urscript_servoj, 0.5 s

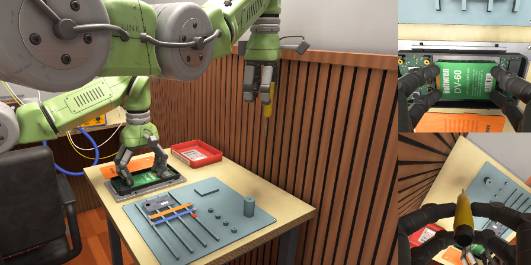R joints -12 36 37 46 106 164 -90, 627 -86 1061, 0 0 -100, -89 -46 0, 11, tips 19 -14 130, 18 13 131, -18 6 130, -18 -6 130. L joints -7 -7 27 88 128 137 127, 454 153 850, 1 0 -100, -99 14 -1, 63, tips 19 40 147, 18 -39 146, -18 -39 146, -18 43 146. Torso joints 769. Base. Camera 116 -478 1218, 61 72 -34, 76 -65 0
servoj([-0.2022, 0.6253, 0.6385, 0.7971, 1.8423, 2.8635, -1.5738]) # right
rq_move(233) # right
set_thumb([0.019, -0.014, 0.130]) # right
set_index([0.018, 0.013, 0.131]) # right
set_middle([-0.018, 0.006, 0.130]) # right
set_ring([-0.018, -0.006, 0.130]) # right
servoj([-0.1253, -0.1209, 0.4667, 1.5399, 2.2269, 2.3978, 2.2178]) # left
rq_move(127) # left
set_thumb([0.019, 0.040, 0.147]) # left
set_index([0.018, -0.039, 0.146]) # left
set_middle([-0.018, -0.039, 0.146]) # left
set_ring([-0.018, 0.043, 0.146]) # left
set_torso([0.769])
set_base([0.000, 0.000, 0.0000])

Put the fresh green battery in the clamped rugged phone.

servoj([-0.2023, 0.6247, 0.6375, 0.7987, 1.8425, 2.8624, -1.5728]) # right
rq_move(255) # right
set_thumb([0.018, -0.006, 0.126]) # right
set_index([0.021, -0.002, 0.122]) # right
set_middle([-0.018, -0.005, 0.122]) # right
set_ring([-0.018, 0.006, 0.122]) # right
servoj([-0.1233, -0.1200, 0.4656, 1.5390, 2.2299, 2.3968, 2.2170]) # left
rq_move(103) # left
set_thumb([0.019, 0.045, 0.147]) # left
set_index([0.018, -0.045, 0.147]) # left
set_middle([-0.018, -0.045, 0.147]) # left
set_ring([-0.018, 0.045, 0.146]) # left
set_base([0.000, 0.000, 0.0002])
